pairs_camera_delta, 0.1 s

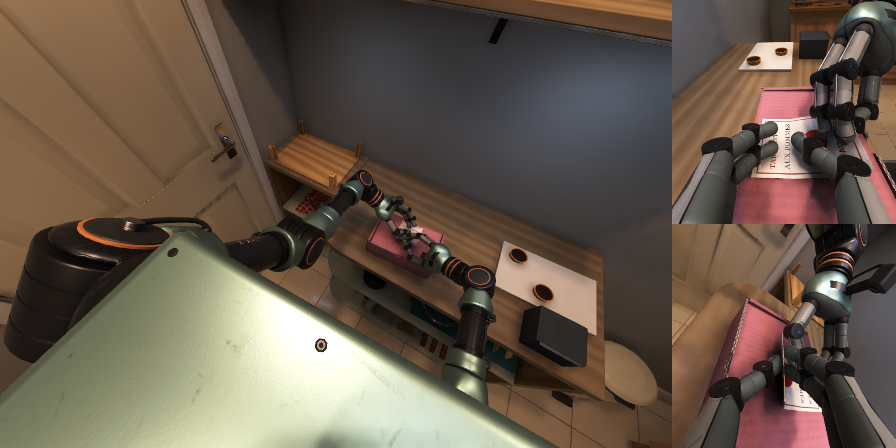R 236 57 740, -53 -40 75, 36 -90 -23, 0, tips 0 -8 146, 12 7 147, -12 6 147. L 252 12 777, 76 60 25, -48 78 -39, 13, tips 0 16 145, 12 -15 147, -12 -13 146. Base. Camera 765, 0 -53 -85

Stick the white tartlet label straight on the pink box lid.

R: position x=+1 y=-2 z=+0 rotation rx=-0.1 ry=-0.1 rz=+0.0 grip=+3 thumb thumb_x=+0 thumb_y=-3 thumb_z=+0 index index_x=+0 index_y=+3 index_z=+0 middle middle_x=+0 middle_y=+3 middle_z=+0 | L: position x=-2 y=+5 z=+6 rotation rx=-0.5 ry=-0.7 rz=+0.4 grip=+4 thumb thumb_x=+0 thumb_y=+0 thumb_z=+0 index index_x=+0 index_y=+0 index_z=+0 middle middle_x=+0 middle_y=-8 middle_z=+3 | base forward=+0 left=+0 turn_left=+0.0
